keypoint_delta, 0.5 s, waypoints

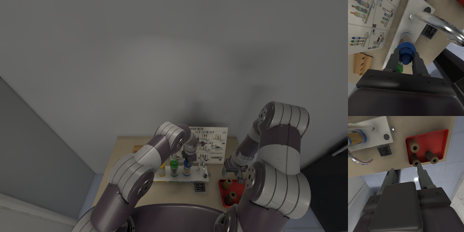R 304 743 306, 0 100 0, 100 0 0, 59. L 91 807 412, 0 100 -1, 28 -1 -96, 37. Base. Camera 1016, 0 70 71, 100 0 0

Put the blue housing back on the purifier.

R500500500 L500503500489501535510500464 B500500500
